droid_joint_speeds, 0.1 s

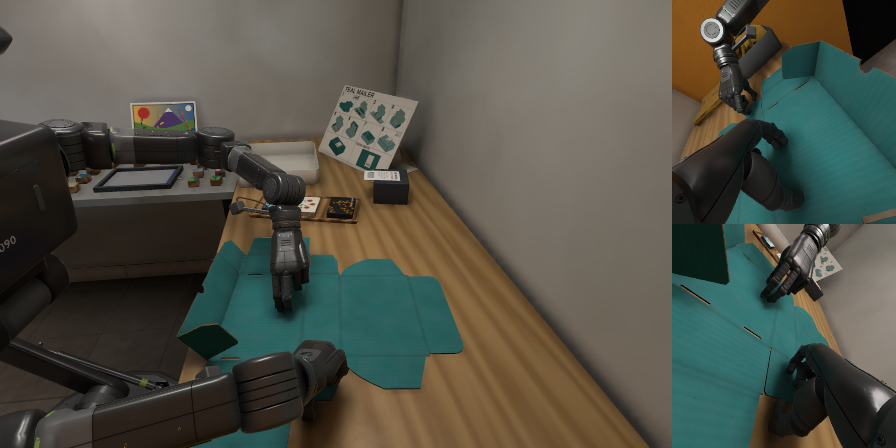R joints 81 35 -73 59 112 -58 -72, 652 -174 0, 20 10 -98, 18 97 14, 25, tips 16 19 106, 17 74 108, 6 44 74, -10 40 66, -21 39 59. L joints 89 29 -86 78 105 -56 -41, 562 43 17, 1 -1 -100, -15 99 -1, 70, tips 15 -3 124, 24 -88 125, 6 -88 125, -10 -41 65, -21 -40 58. Torso joints 189. Base. Camera 695 -546 539, -3 86 -51, 100 3 -1

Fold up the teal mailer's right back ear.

[-0.16, 0.09, 0.30, 0.04, 0.30, 0.04, -0.23, 0.74, 0.000, 0.000, 0.000, 0.000, 0.000, 0.000, 0.000, 0.000, 0.000, 0.000, 0.000, 0.000, 0.000, 0.000, 0.000, 0.00, 0.00, 0.00, -0.01, 0.01, 0.00, -0.01, 0.29, 0.000, 0.000, 0.000, 0.000, 0.000, 0.000, 0.000, 0.000, 0.000, 0.000, 0.000, 0.000, 0.000, 0.000, 0.000, 0.000, 0.000, -0.001, -0.01]
